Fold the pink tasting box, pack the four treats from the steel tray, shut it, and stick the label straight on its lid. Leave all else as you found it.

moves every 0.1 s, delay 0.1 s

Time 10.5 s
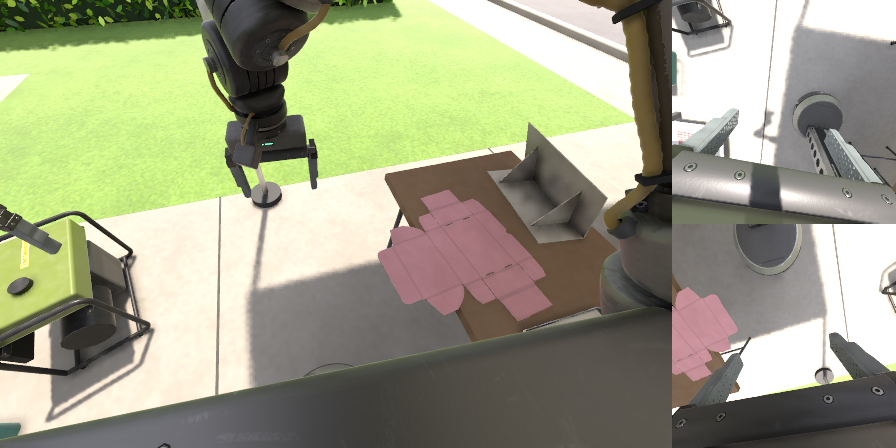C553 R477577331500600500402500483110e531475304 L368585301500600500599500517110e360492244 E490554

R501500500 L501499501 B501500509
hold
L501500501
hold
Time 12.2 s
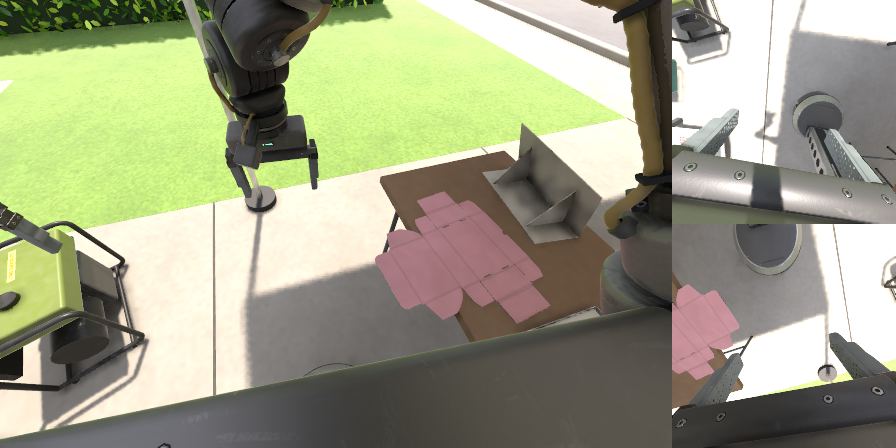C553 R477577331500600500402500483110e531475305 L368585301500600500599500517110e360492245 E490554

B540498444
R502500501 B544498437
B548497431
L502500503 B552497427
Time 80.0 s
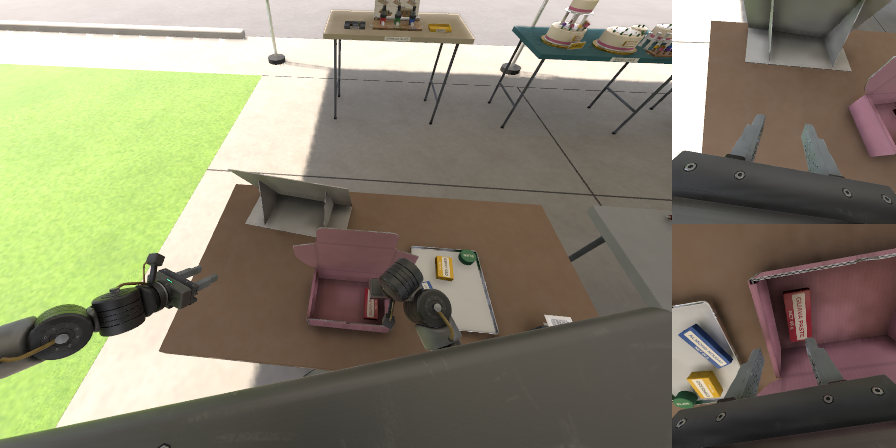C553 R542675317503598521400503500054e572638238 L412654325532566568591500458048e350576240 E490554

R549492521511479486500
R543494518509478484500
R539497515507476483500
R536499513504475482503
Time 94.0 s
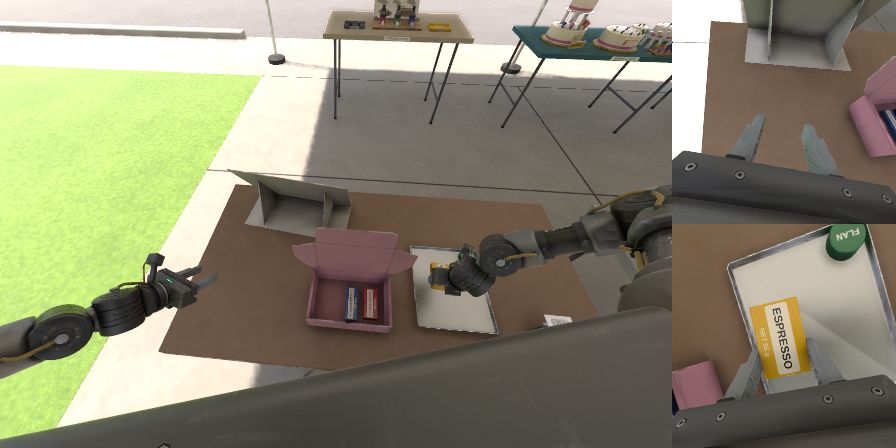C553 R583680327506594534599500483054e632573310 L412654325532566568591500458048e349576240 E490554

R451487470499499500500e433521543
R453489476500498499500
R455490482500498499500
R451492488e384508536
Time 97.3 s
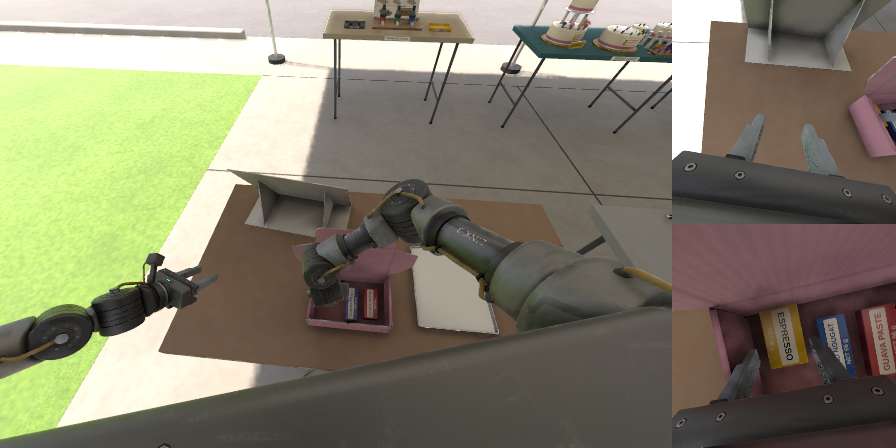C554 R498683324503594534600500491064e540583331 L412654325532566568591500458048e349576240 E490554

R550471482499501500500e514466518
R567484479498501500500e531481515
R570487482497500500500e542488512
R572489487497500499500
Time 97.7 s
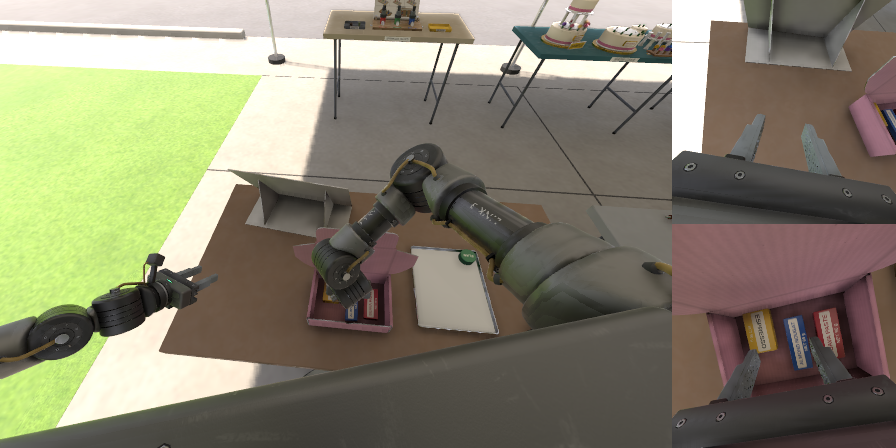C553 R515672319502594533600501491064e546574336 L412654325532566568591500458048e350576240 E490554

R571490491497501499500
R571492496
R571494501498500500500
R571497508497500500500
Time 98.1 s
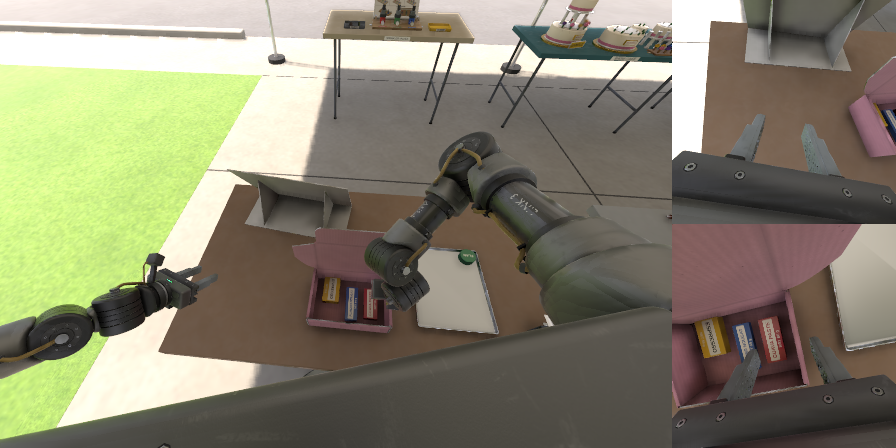C553 R547667315503595530600500491064e583570338 L412654325532566568591500458048e349576240 E490554

R571499513497500500503e623481457
R569501519e616484439
R565502524498500501500e599490428
R563504530e571490435
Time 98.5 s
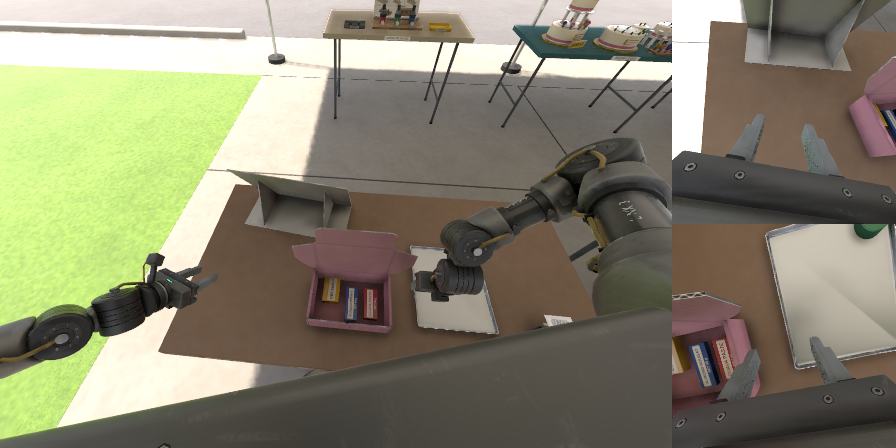C554 R571667319503596526600499490067e619565323 L412654325532567568591500458048e348576240 E490554

R562506535498500500500
R558508539
R556510542498499500500
R553512545
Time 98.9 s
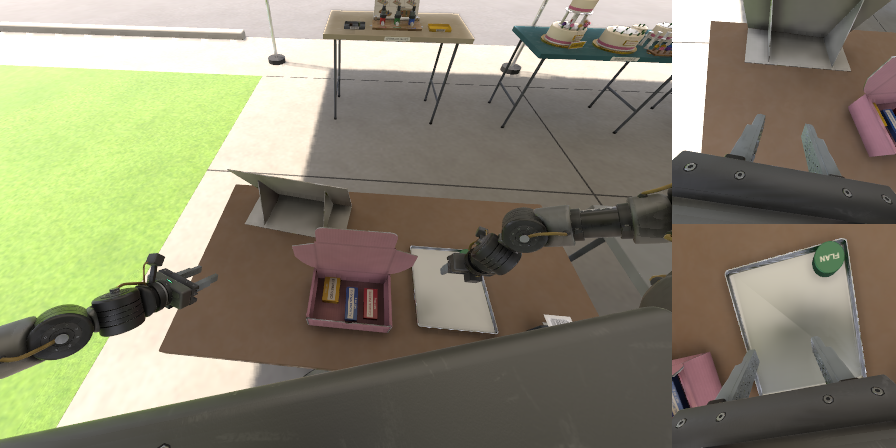C553 R597670333503597524600499490067e641561303 L412654325532566568591500458048e349576240 E490554

R551513547499500501500
R548514549499500501500e489504514
R543512547499500500500
R526507532
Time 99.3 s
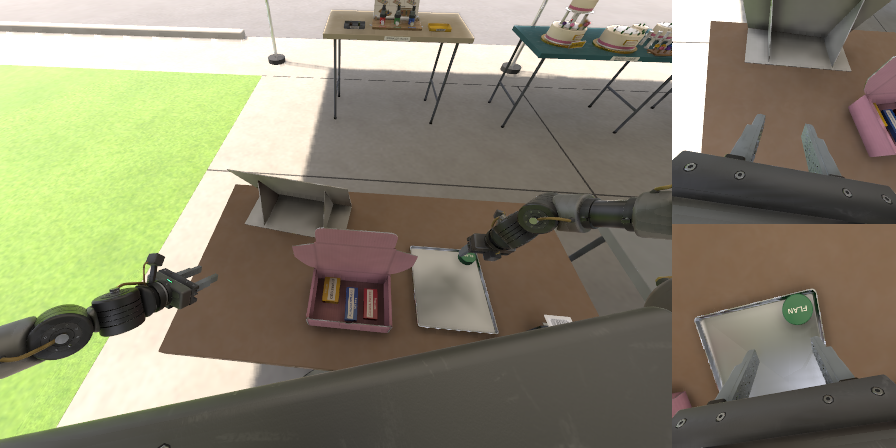C553 R618676352502598521600500491067e641561303 L412654325531566568591500458048e349576240 E490554

R509503512
hold
hold
hold
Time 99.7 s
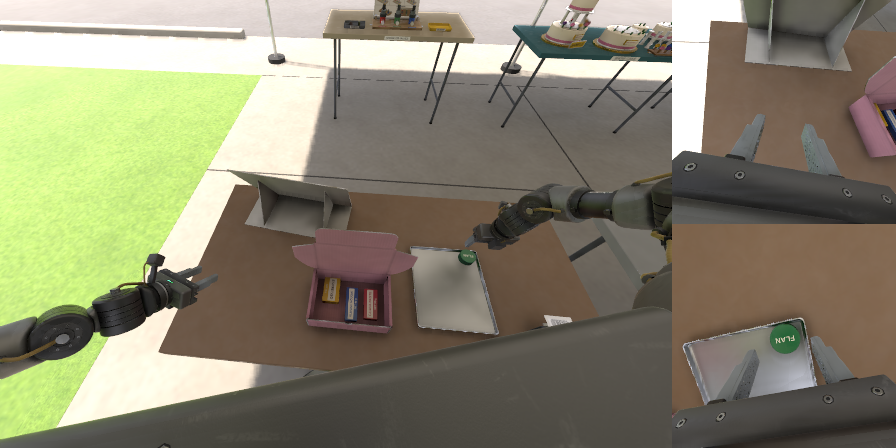C553 R625677360502598521600500491067e637562307 L412655325532567568591500458048e349576240 E490554

hold
R499524500
R499545499
R499548498
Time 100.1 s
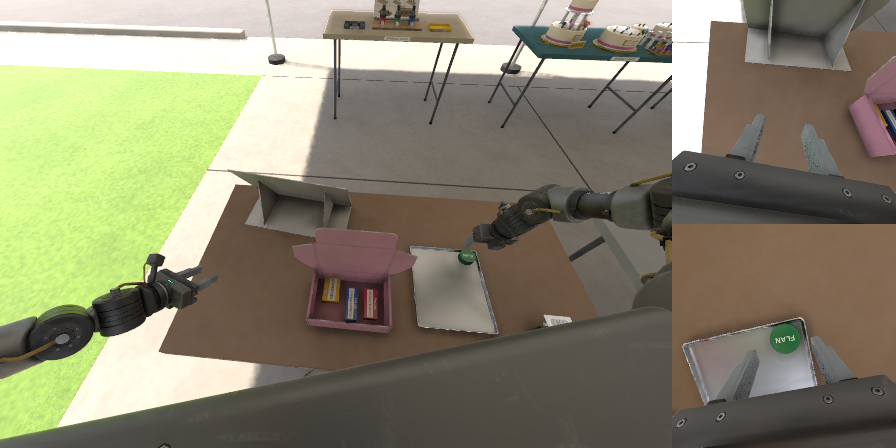C553 R625680360502598521600500491067e636564308 L412654325532566568591500458048e349576240 E490554

R499534500500500500500
R500521500
R500514499
R500507499
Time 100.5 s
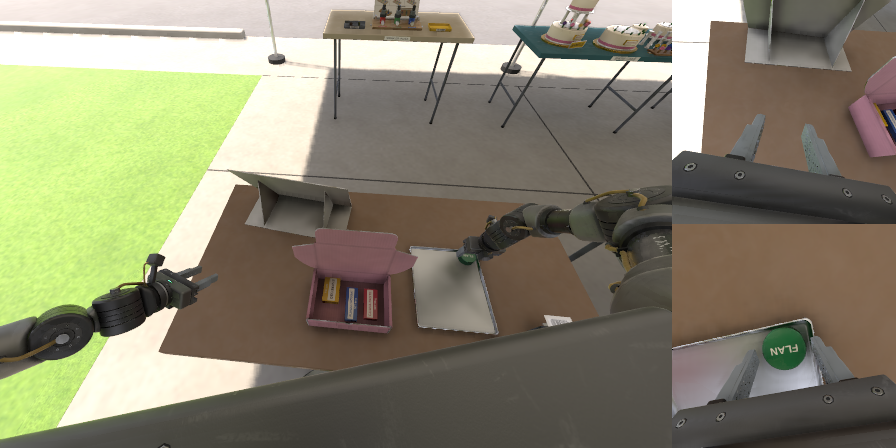C554 R625696360502598520600500491067e628577311 L412654325532567568591500458048e349576240 E490554

hold
hold
R500500500500500500484
hold
hold
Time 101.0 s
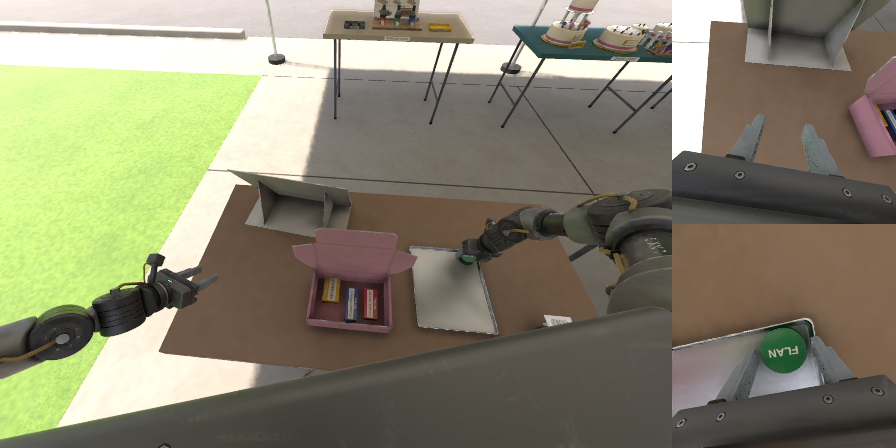C553 R625698360502598521600500491067e628577311 L412655325532567568591500458048e349576240 E490554

hold
hold
hold
R500495500
R500489500
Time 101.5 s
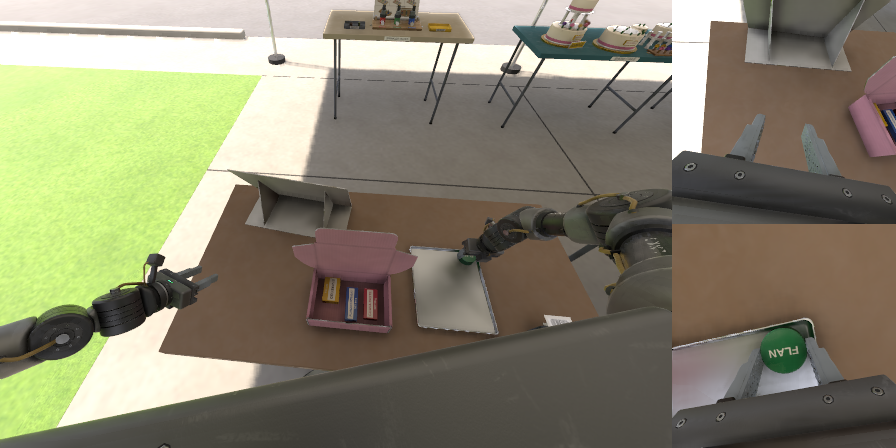C553 R625697360502598521600500491054e628577311 L412655325532567568591500458048e349576240 E490554

R500477500
R498468496
R488463479
R476464460e528471478
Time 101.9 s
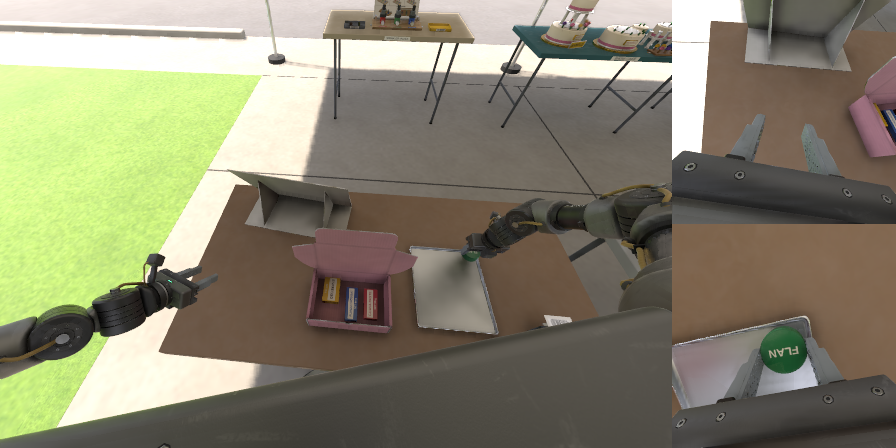C554 R624688359502598521600500491054e633571309 L412655325532567568591500458048e349576240 E490554

R463468451e522475481
R453472452e513485487
R446478459e502494499
R441484463
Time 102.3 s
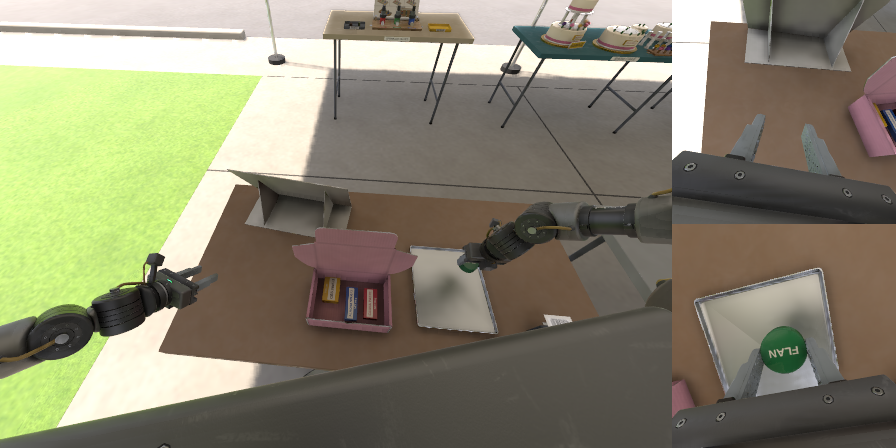C553 R608675340502598521600500491054e642561302 L412654325532566568591500458048e349576240 E490554

R437488468
R434491470
R432494474
R432496477e440518550
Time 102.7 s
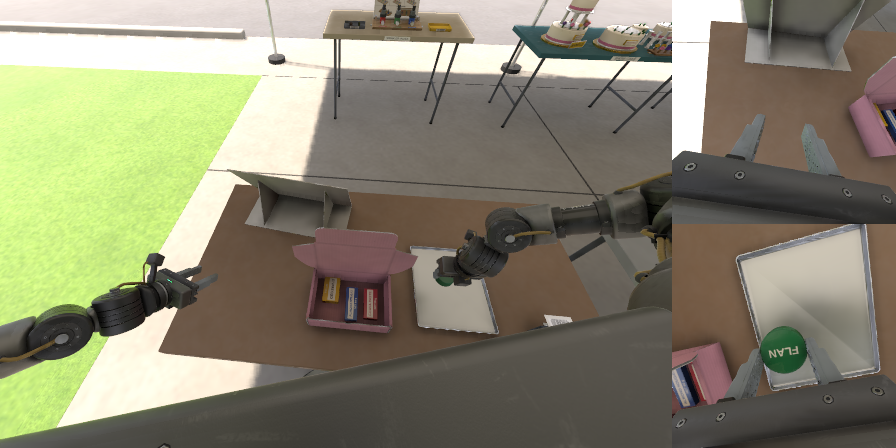C553 R583669327502598521600500491054e635564309 L412654325531567568591500458048e349576240 E490554

R430498479e425518553
R431499481e413518548
R429501482e404519540
R429502484e402516529
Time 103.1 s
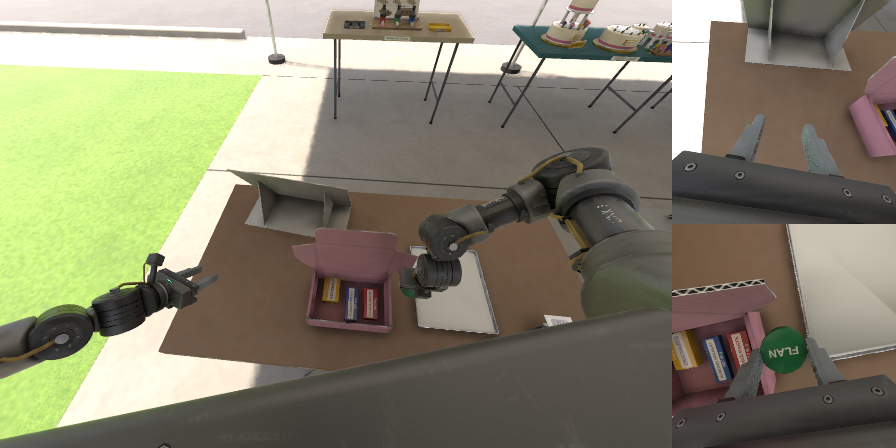C554 R554669318502598521600500491054e607571329 L412654325531567568591500458048e349576240 E490554

R430503485e399506520
R429503485e400501510
R429504487e405494502
R429505488e415495493
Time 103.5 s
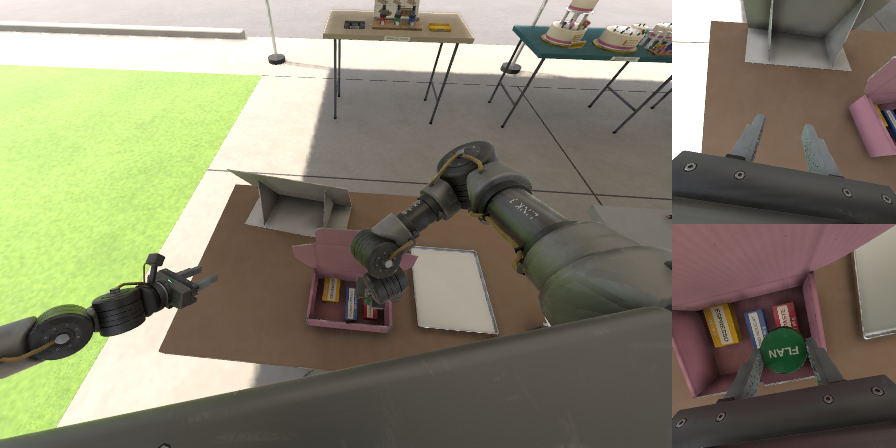C553 R526670313502598521600500491054e567575338 L412654325531567568591500458048e349576240 E490554

R430505489e427499486
R434508489
R458516493
R484525498
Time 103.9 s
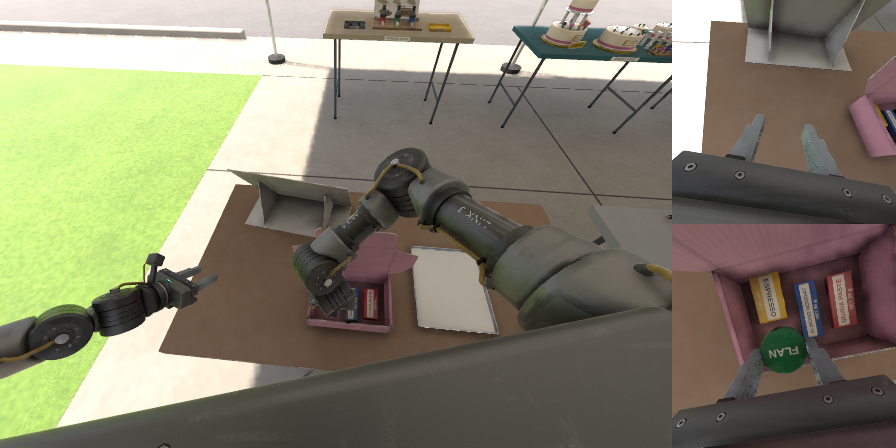C553 R498673309503598521600499491054e536575333 L412654325532566568591500458048e349576240 E490554

R500530501e508525492
R503531501
R502530500
R500528500
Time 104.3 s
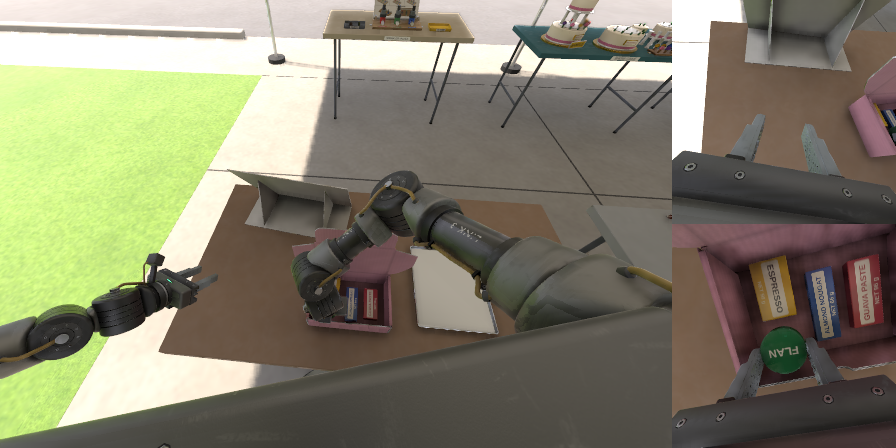C554 R496686308503598520600499491054e534584328 L412654325531567568591500458048e349576240 E490554

R500525501
R500521502e507516493
R501516504e510515495
R502510505500500501511e509511497
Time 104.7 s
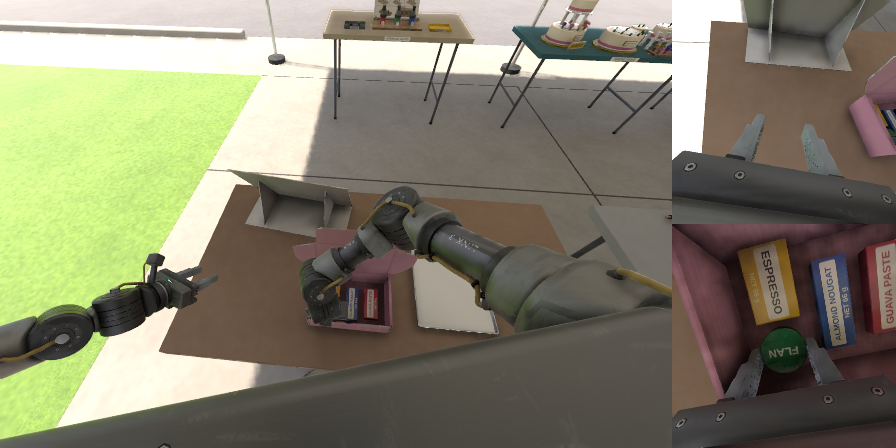C553 R497696309503598521600499491054e536592325 L412654325532566568591500458048e349576240 E490554

R501505504e506505499
Re503502499
hold
hold
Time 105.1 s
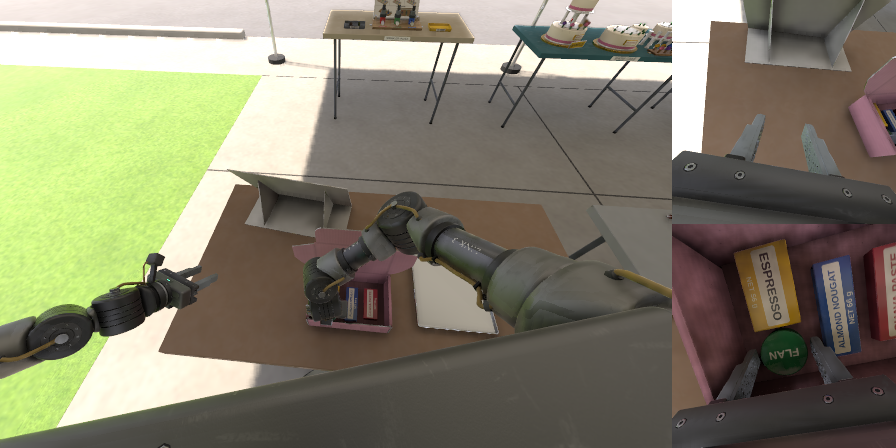C553 R497698310502598521600500491065e539595324 L412654325531567568591500458048e349576240 E490554

hold
hold
R500483500 L526492506499506500500
R500465499 L551485513499513499500e509507531
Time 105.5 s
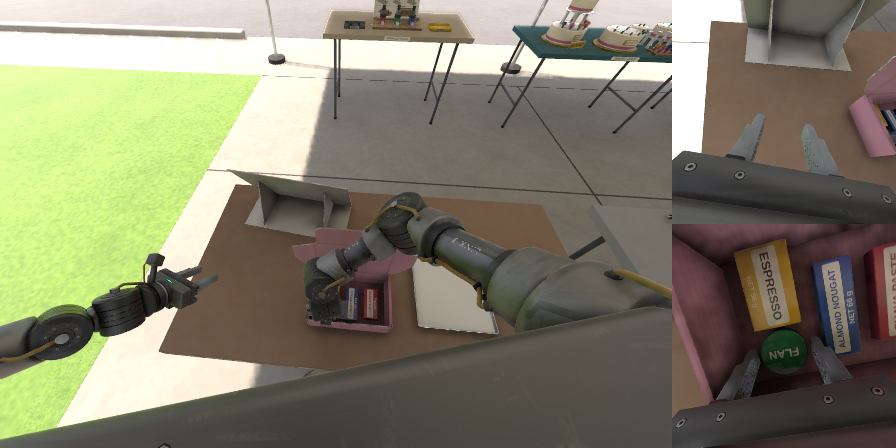C553 R497697310502598521600500491065e539595324 L412654325532567567590500457048e349576240 E490554

R499447497e493469516 L565484517500517498500e514510541
R504440494500502500500e485454519 L565489517501518498500e518512543
R524449495502510504500e497451522 L565495516501518498500e523515544
R548466498504518509497e525467521 L565500515501517498500e528518545
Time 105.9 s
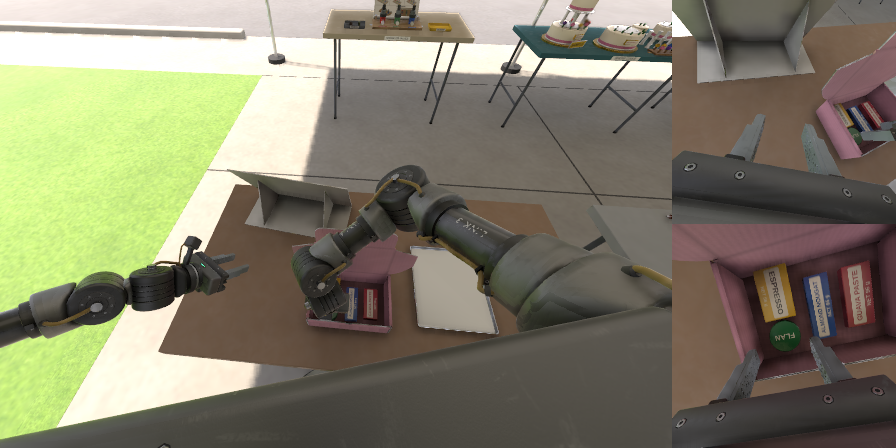C554 R497676308501598521599502489065e536583330 L438649331549565558578498437048e354580254 E490554

R563478500504524512500e549485519 L564507515502517497500e532520543
R566479502503526514496e558492514 L562510515502516497500
R566479503503528516500e567494511 L540508510501510498500
R561479504502529517500e577494504 L515503503
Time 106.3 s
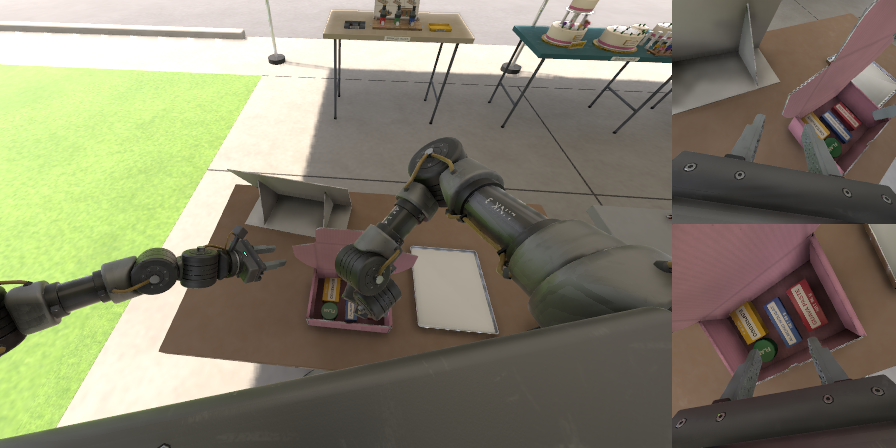C554 R525665309490595529585523453060e559573338 L464652337564562546560497420048e368589274 E490554

R548483502501525515500e579494498
R535487501501520513500e586500487
R529491501500517511500e602511470
R528492503500515511496e617519443
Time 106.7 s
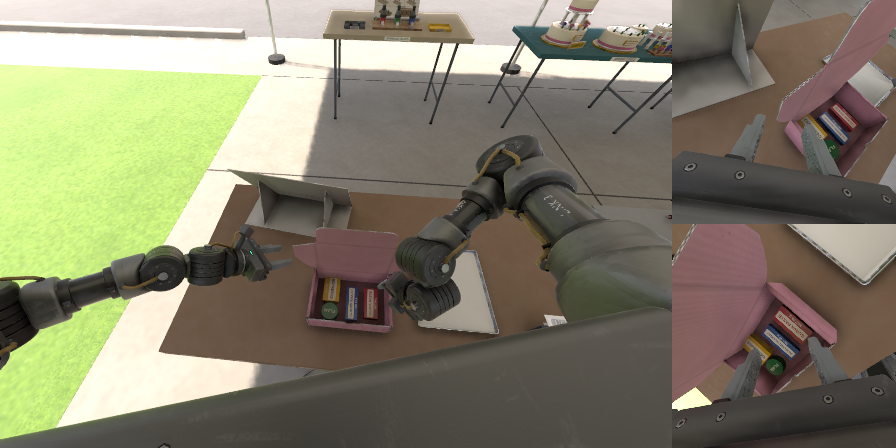C553 R541659310482592534564537432060e585572337 L465652338564562546560497420048e370589275 E490554

R529491504500516512500e622521418
R529490505500518514500e608512404
R527487506500518515500e583500409
R526486509500519516500e561491421
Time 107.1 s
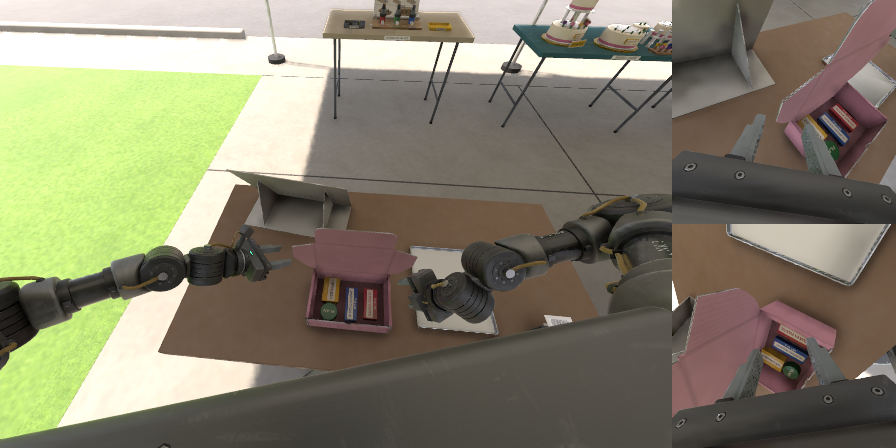C553 R553656311475589538534545418056e635578301 L464652338564562546560497420048e368589274 E490554

R526487512498524521500e546481435
R528488516497529526496e535472450
R526490519495531529500e524472464
R521493519494531531500
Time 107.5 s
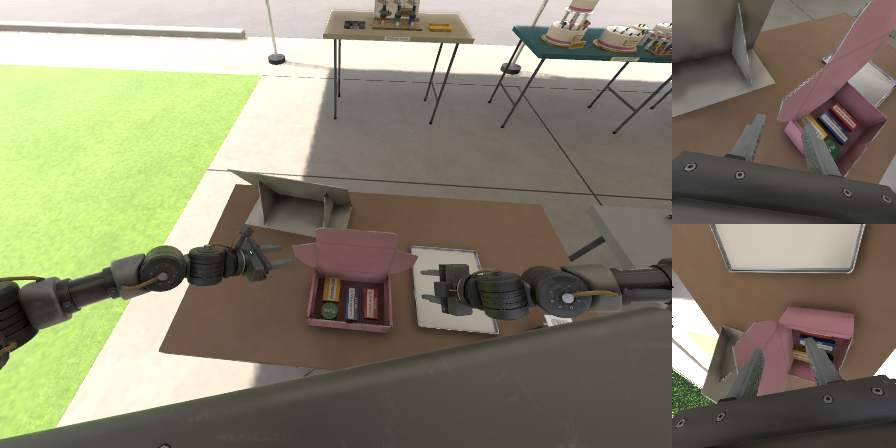C553 R563652316465582545494546411052e649571283 L465652338564562546560497420048e369589274 E490554

R511497519492529532500
R502500519490528532496
R494503521488526533500
R489505521488524531500
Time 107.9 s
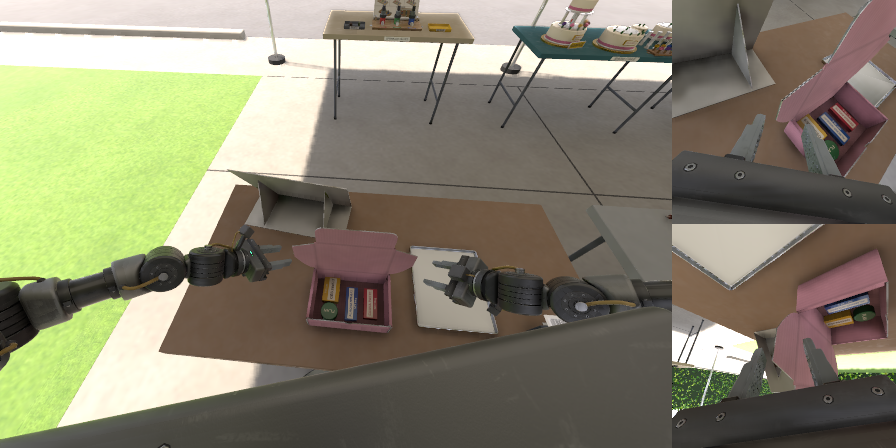C553 R566652325449568553438514423048e653568277 L465652338564562546560497420048e369589274 E490554

R492504514493515520500
R496501505497506508500
hold
hold
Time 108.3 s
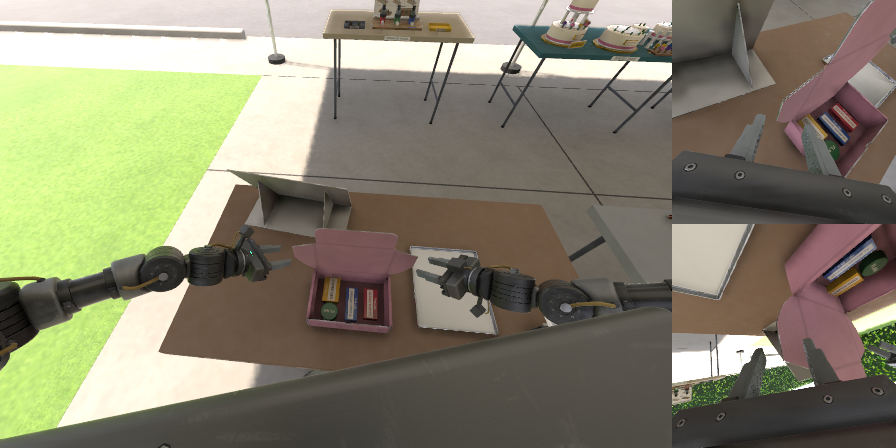C554 R564653329445562556427497432048e651571277 L465652337564562546560497420048e369589274 E490554

hold
hold
R493509508 L508509506
R486517515 L517517512
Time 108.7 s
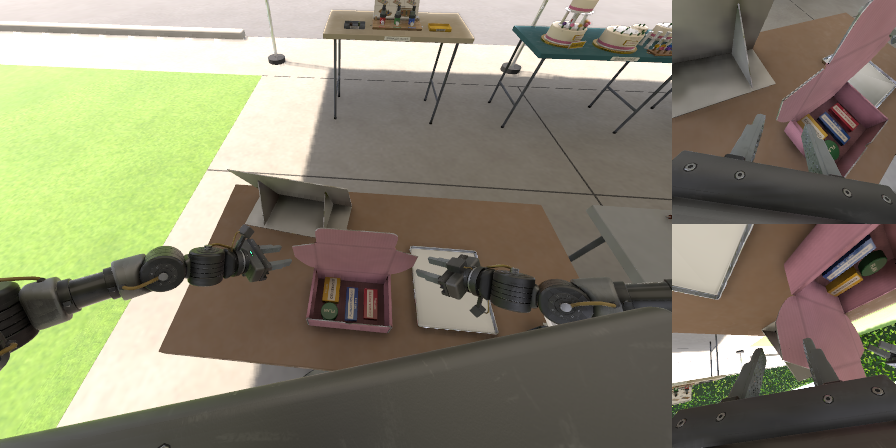C553 R564654330445562556427497432048e651572279 L466653339564562546560497420048e370590275 E490554

R481521519 L522521515
R482519517501501500478 L520518514500500501478
R485512503501504500500e488520508 L514512500500496501500
R489504486500508500461 L508504485501492500461
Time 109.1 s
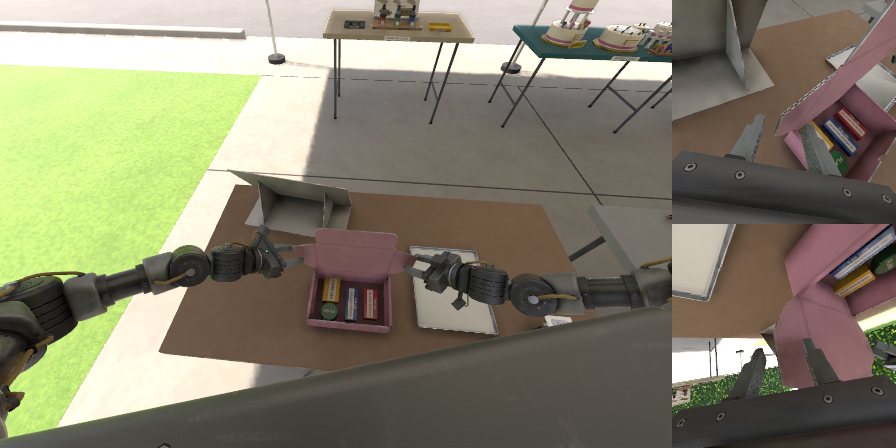C554 R557661335446561557426497433048e646580282 L473660343563562546561497420048e377595278 E490554

R489498477500512499500 L507499475501488500500
R485497476500515499472 L510498474501485500470
R482498483500515500500 L514498479500485500500
R488500490500515500500 L510500488500485501500
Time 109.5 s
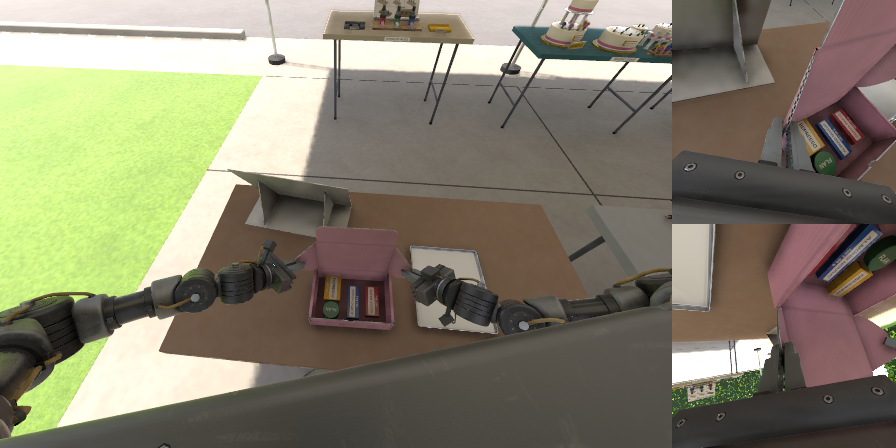C553 R551660328456562565416498446003e642589282 L478660334555562557573498432003e379602274 E490554

R488500494502519500500 L510500493501481501500e521528485
R486500494503524500500e447573456 L512500492502476500500e537544474
R486500492504525500500e434575443 L512501490504475499500e552553463
R488502490505524501500e430562438 L512502489505477498500e563553458
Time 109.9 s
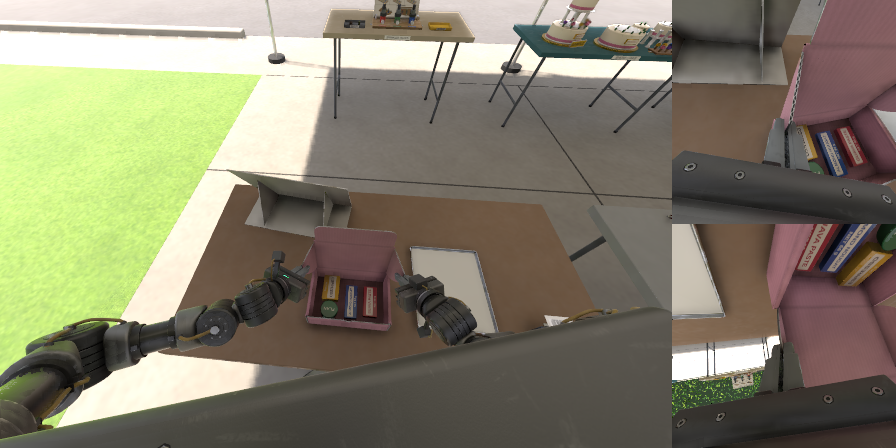C554 R547661325478562576404500472002e628611270 L481660331534562571590500457002e388614265 E490554

R489502492507521501500e432545440 L510502490506479498500e568544458
R490504493509519501500e438530440 L509504490509481497500e564534458
R492508491516516501500e453516443 L507508488515484496500
R494512486523511500500e467506447 L504512485522489496500
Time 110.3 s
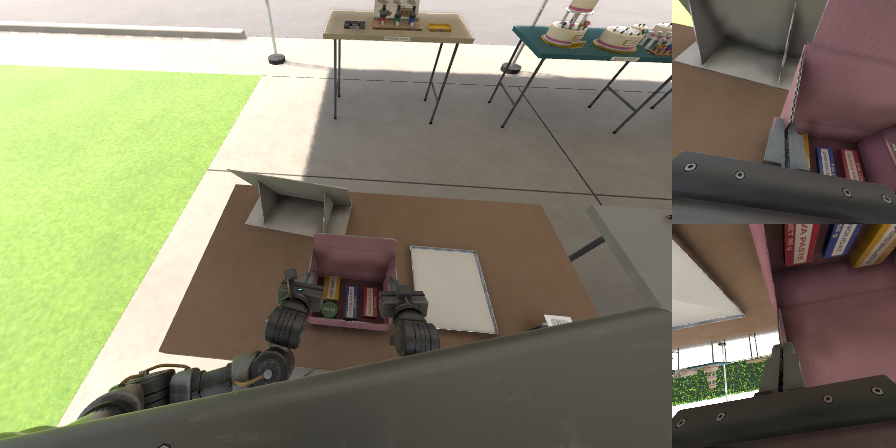C554 R543663322503553585400501503002e599632246 L484662327513553584599501485002e414633249 E490554

R496516483529506499500e476500452 L500516483528494496500e518510462
R497518483531502498500e472499459 L498519483530497497500e519508464
R499521485531500497500e461501469 L498521485531499498500e530506470
R499519488526500498500e455503481 L499519488527500498500e538505478
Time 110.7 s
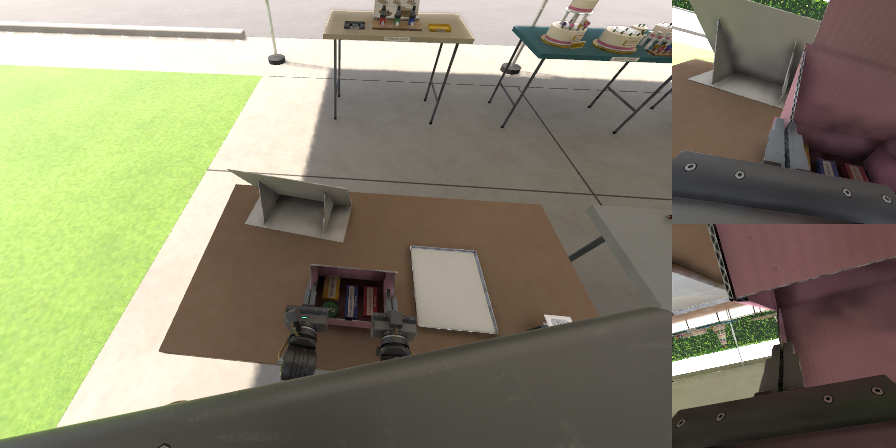C553 R542669316510516598400499510002e587633227 L485669321508516598600499492002e424637235 E490554

R499513493515500499500e468502491 L500512492515500499500e529503486
R499505497 L500504497505499500500
hold
hold
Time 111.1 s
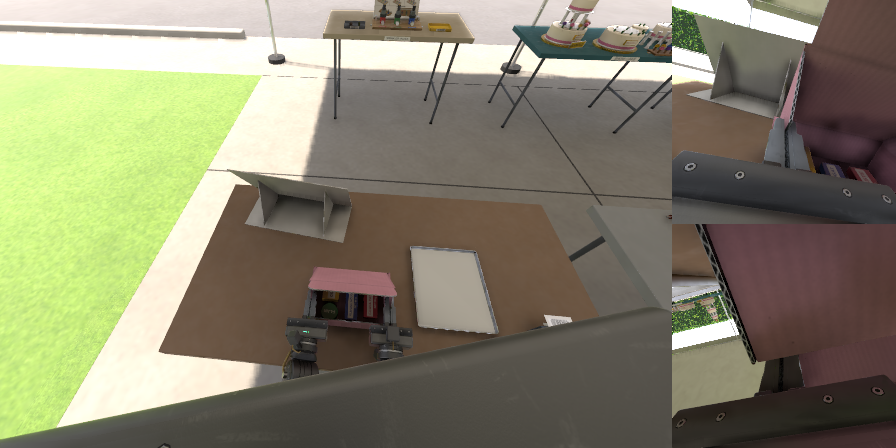C553 R541673313510497600400499510002e575634222 L484673318508497600600499492002e435639229 E490554

L500499502501500500520
L498498502500501500529
L493494491494505504500
L489489475487510508500e435492497
L485485470484517509518e419484503
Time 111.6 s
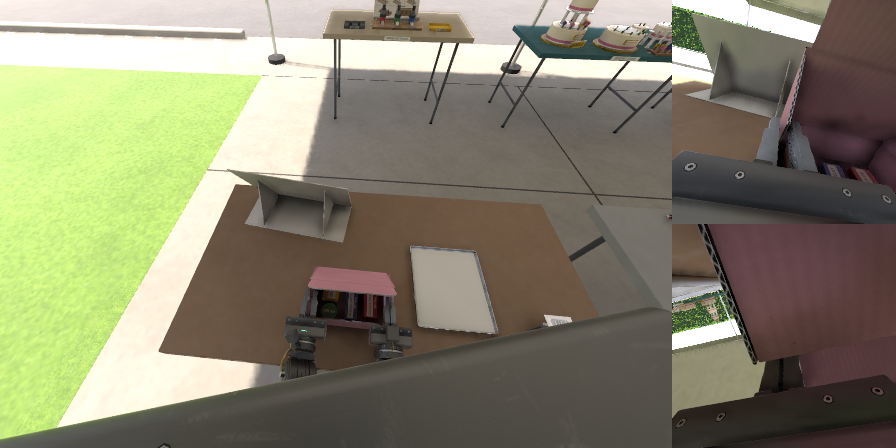C554 R541674313510498599400500510002e574634221 L483672317511501599599501489020e429638229 E490554

L485481479484523507500e412473516
L485477490486528506506
L485475495487530506500
L487474497488531507505
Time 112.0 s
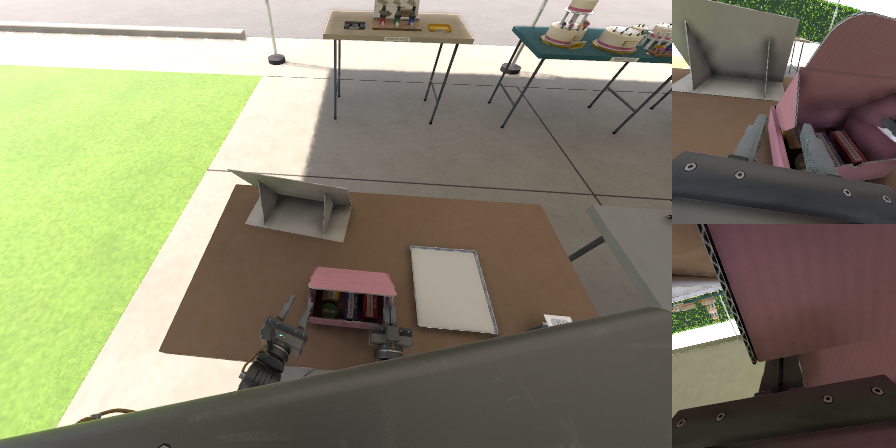C553 R541674313510498599400500510002e575634222 L477664308542527587589506455044e387623238 E490554

L490471499490532509500
L495469503494532513503
L501466509499533518500e468435560
L508463516504533521500e485438567
